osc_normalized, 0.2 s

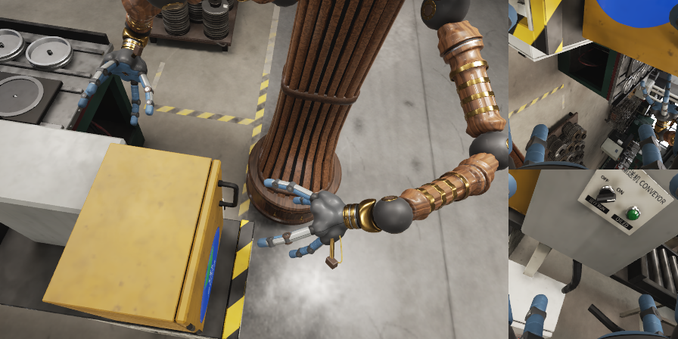R 476 -685 1242, 96 -2 -29, -7 -98 -17, 195, tips 0 -110 179, 110 0 179, 0 110 178, -110 0 179. L 729 -151 1192, -6 -78 -62, 79 -42 45, 195, tips 0 110 179, 110 0 179, 0 -110 179, -110 0 179. Camera 1051 -245 2011, -49 0 -87, -14 99 7

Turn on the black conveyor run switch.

done
